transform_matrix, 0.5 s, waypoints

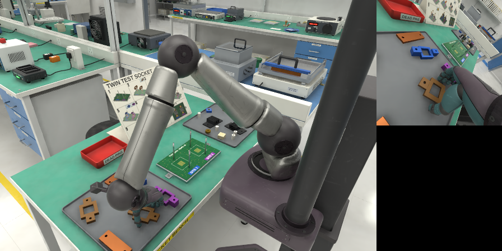R 337 275 18, 1 0 -100, 37 -93 1, 68, tips 15 5 124, 21 88 126, 4 88 125, -12 89 122, -27 89 109. Base. Camera -96 616 680, 52 -67 -53, -79 -62 1
matrix: 0.931 0.365 0.005 0.337 0.365 -0.931 -0.004 0.275 0.003 0.006 -1.000 0.018; gripper: 0.068; thumb: 0.015 0.005 0.124; index: 0.021 0.088 0.126; middle: 0.004 0.088 0.125; ring: -0.012 0.089 0.122; little: -0.027 0.089 0.109
base: 0.000 0.000 0.000

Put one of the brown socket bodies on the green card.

matrix: 0.931 0.366 0.003 0.336 0.366 -0.931 -0.005 0.275 0.001 0.006 -1.000 0.017; gripper: 0.054; thumb: 0.016 0.020 0.124; index: 0.021 0.082 0.126; middle: 0.004 0.084 0.125; ring: -0.012 0.082 0.122; little: -0.028 0.085 0.109
